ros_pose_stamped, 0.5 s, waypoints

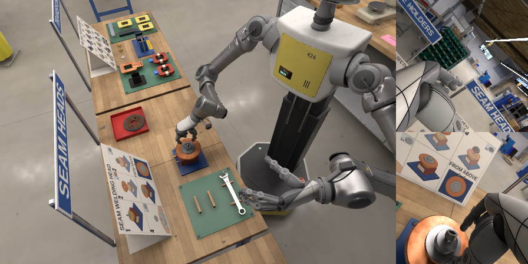R 566 -233 135, 2 3 -100, 86 -51 0, 30, tips 13 19 134, 17 83 136, 7 47 80, -11 43 71. L 647 225 535, 16 -99 -4, -98 -17 6, 104, tips 9 10 133, 25 -112 135, 7 -113 135, -11 -113 131. Base. Camera 927 370 1121, -35 -49 -80, -75 65 -7
right_pose: {position: {x: 0.5657, y: -0.2332, z: 0.1348}, orientation: {x: -0.868, y: -0.496, z: -0.015, w: 0.008}}
right_gripper: {position: 0.0303}
right_thumb: {thumb_x: 0.0133, thumb_y: 0.0185, thumb_z: 0.1340}
right_index: {index_x: 0.0165, index_y: 0.0828, index_z: 0.1357}
right_middle: {middle_x: 0.0069, middle_y: 0.0472, middle_z: 0.0797}
right_ring: {ring_x: -0.0109, ring_y: 0.0434, ring_z: 0.0714}
left_pose: {position: {x: 0.6475, y: 0.2248, z: 0.5346}, orientation: {x: 0.563, y: -0.449, z: 0.516, w: 0.464}}
left_gripper: {position: 0.1037}
left_thumb: {thumb_x: 0.0088, thumb_y: 0.0099, thumb_z: 0.1331}
left_index: {index_x: 0.0249, index_y: -0.1125, index_z: 0.1348}
left_middle: {middle_x: 0.0065, middle_y: -0.1125, middle_z: 0.1353}
left_ring: {ring_x: -0.0114, ring_y: -0.1131, ring_z: 0.1313}
base: {forward: 0.0000, left: 0.0000, turn_left: 0.000}

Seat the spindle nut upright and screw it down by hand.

right_pose: {position: {x: 0.5645, y: -0.2341, z: 0.1341}, orientation: {x: -0.865, y: -0.502, z: 0.001, w: 0.000}}
right_gripper: {position: 0.0301}
right_thumb: {thumb_x: 0.0138, thumb_y: 0.0187, thumb_z: 0.1341}
right_index: {index_x: 0.0165, index_y: 0.0825, index_z: 0.1356}
right_middle: {middle_x: 0.0069, middle_y: 0.0473, middle_z: 0.0796}
right_ring: {ring_x: -0.0109, ring_y: 0.0434, ring_z: 0.0715}
left_pose: {position: {x: 0.6476, y: 0.2245, z: 0.5344}, orientation: {x: 0.563, y: -0.449, z: 0.516, w: 0.464}}
base: {forward: 0.0000, left: 0.0001, turn_left: 0.000}
